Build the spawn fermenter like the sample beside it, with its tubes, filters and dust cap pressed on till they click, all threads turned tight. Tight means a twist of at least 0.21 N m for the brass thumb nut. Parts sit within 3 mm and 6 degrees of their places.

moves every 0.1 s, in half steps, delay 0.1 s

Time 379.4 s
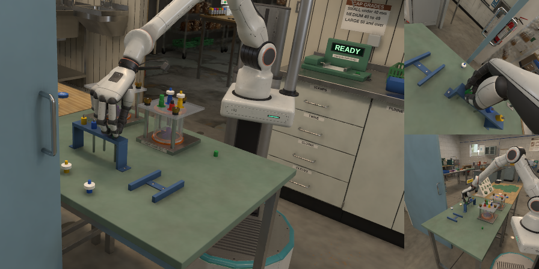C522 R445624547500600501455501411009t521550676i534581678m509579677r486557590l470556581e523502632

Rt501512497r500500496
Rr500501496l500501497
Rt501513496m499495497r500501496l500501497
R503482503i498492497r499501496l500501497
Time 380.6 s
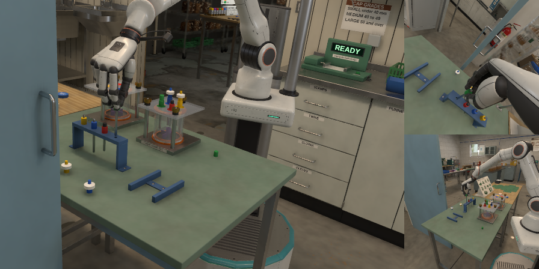C522 R445597547499600501455500411008t521550677i534580679m509578678r486561580l469560572e532495640

R496432561500498500500
R493444587
R490460601
R490472607
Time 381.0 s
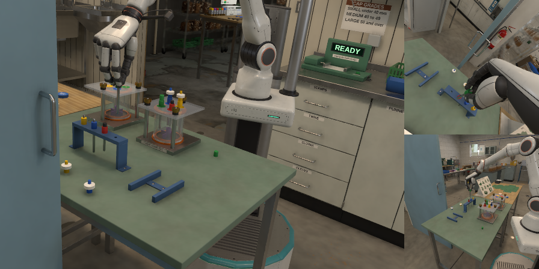C522 R444585561499600500455499411008t521550677i535580678m509578678r485561580l469560572e536491646

R491476609500500497500
R491476609
R490476607501500499500
R491476606
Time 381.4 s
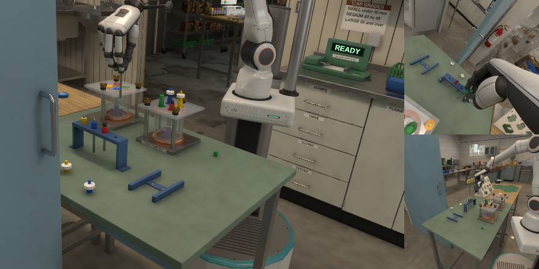C522 R441579587499600499455499411008t521550677i535580678m509578678r485561580l469560572e544486658

R490476607
R490476607
R490476607
R488476608
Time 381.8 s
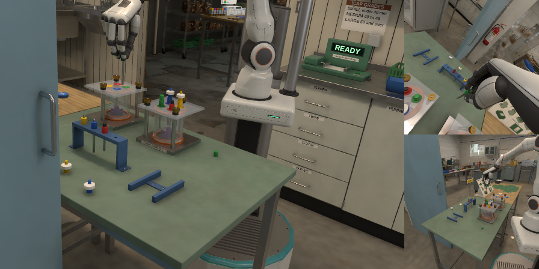C522 R439574610499600499455498411008t521550677i535580678m509578678r485561580l469560572e548485663

R488476608
R490476607
R491476606501500499500
R490486604
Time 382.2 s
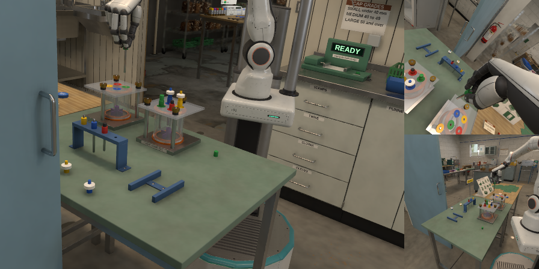C522 R436568633499600498455498411008t521550677i535580678m509578678r485561580l469560572e549485667

R490504601
R492528580
R495552542
R499554514503500500500
